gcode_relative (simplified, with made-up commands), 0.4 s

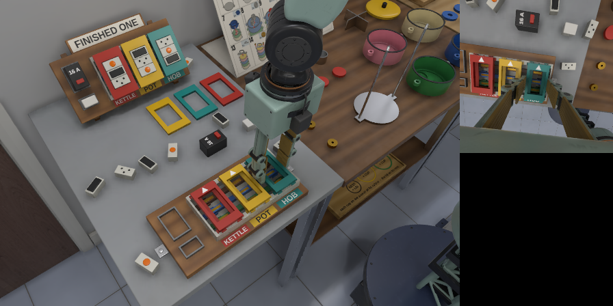R 452 -442 68, 0 0 -100, -100 0 0, 58. Base. Camera 829 -112 747, -38 -48 -79, -80 61 1

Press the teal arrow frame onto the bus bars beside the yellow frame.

G91 G1 X0.0 Y0.0 Z0.0 A0.0 B0.0 C0.0 S73.3
